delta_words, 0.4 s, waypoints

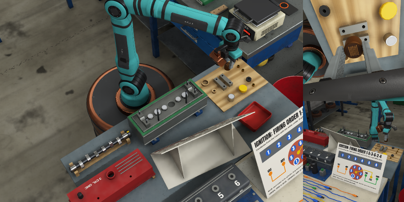R 276 1407 1212, -1 100 0, 58 0 -82, 32. Camera 1553, -6 81 58, 100 7 0

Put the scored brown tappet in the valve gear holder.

R right 51 down 69 away 35 tipaway 0 close 31
